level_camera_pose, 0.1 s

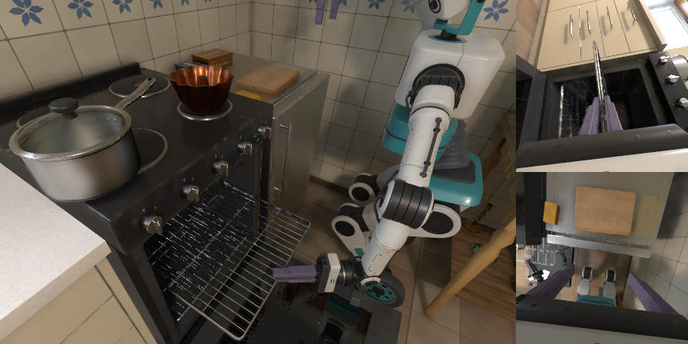R 238 141 1024, 0 100 0, 53 0 85, 128. L 74 689 390, -100 4 -3, -4 -100 2, 13. Camera 1246, 2 63 78, 100 -3 0
R560535506500600500553500585128 L518672347400504497496400502013

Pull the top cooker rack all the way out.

L519672346400506496494400504046
